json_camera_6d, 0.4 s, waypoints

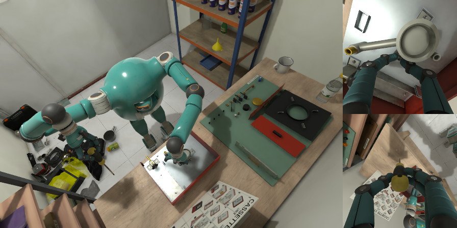R -332 169 754, 32 73 61, 7 -66 75, 22, tips 0 -21 144, 12 17 146, -12 20 146. L 42 254 934, 12 52 84, 94 22 -27, 35, tips 0 9 145, 12 -12 147, -12 -74 147. Base. Camera 972, -13 -54 -83
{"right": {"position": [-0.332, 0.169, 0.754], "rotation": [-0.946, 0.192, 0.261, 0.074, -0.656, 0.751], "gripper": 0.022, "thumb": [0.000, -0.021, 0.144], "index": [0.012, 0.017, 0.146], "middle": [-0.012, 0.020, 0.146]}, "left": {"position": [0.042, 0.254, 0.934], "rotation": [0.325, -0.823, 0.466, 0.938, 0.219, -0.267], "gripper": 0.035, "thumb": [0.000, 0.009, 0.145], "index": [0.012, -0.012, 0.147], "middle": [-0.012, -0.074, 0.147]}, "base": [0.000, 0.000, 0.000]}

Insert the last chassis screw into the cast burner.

{"right": {"position": [-0.333, 0.168, 0.754], "rotation": [-0.946, 0.198, 0.256, 0.065, -0.659, 0.749], "gripper": 0.008, "thumb": [0.000, 0.014, 0.125], "index": [0.012, -0.015, 0.129], "middle": [-0.012, -0.013, 0.128]}, "left": {"position": [0.043, 0.255, 0.937], "rotation": [0.327, -0.821, 0.468, 0.938, 0.220, -0.268], "gripper": 0.035, "thumb": [0.000, 0.010, 0.145], "index": [0.012, -0.012, 0.146], "middle": [-0.012, -0.074, 0.146]}, "base": [0.000, 0.000, 0.000]}
